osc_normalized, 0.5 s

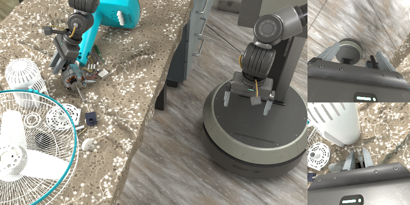R 477 -767 65, 41 -45 -79, -74 -68 0, 26. L 521 -83 143, 0 0 -100, 0 -100 0, 110. Camera 1344 -108 1160, -59 -19 -79, -29 96 -2

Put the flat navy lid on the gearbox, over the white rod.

[-0.067, 0.083, 0.138, 0.000, 0.000, 0.007, 0.53, 0.000, -0.001, 0.000, 0.000, 0.000, 0.000, -1.00]
